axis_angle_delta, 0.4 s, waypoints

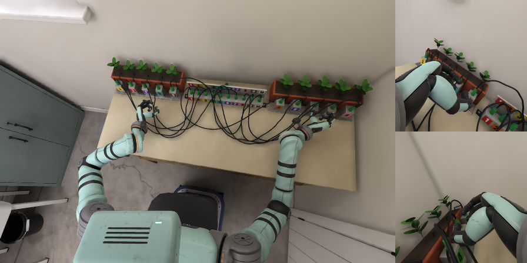R 627 -522 127, 95 -20 -25, -15 -97 20, 11, tips 14 23 90, 14 56 91, 5 36 62. L 545 174 176, 72 -57 -39, -60 -80 5, 10, tips 14 -23 90, 15 -56 92, 5 -36 62. Base. Camera 250 -143 940, 25 15 -96, 17 -98 -10

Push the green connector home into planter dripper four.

right position: 1.0 0.0 -0.2; rotation: -0.98 0.11 0.15 0.9; gripper: 1.1; thumb: 0.0 0.1 0.0; index: -0.1 0.0 0.1; middle: 0.0 0.0 0.0
left position: 0.0 0.0 0.0; gripper: 1.0; thumb: 0.0 0.0 0.0; index: -0.1 0.0 0.0; middle: -0.1 0.0 0.0
base: 0.0 0.0 0.0
